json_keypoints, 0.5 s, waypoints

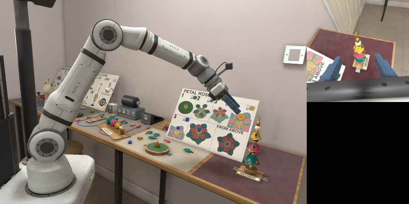R 737 125 269, 69 -24 -68, -34 -94 -1, 70. Base. Camera 385 -695 475, 3 97 -23, 100 -2 5
{"arm": {"points": [654.3, 154.0, 351.0, 752.3, 167.6, 269.5, 721.8, 82.7, 268.5]}, "base": [0.0, 0.0, 0.000]}

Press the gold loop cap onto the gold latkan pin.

{"arm": {"points": [630.8, 162.3, 367.8, 728.4, 175.8, 285.8, 697.8, 91.0, 284.9]}}
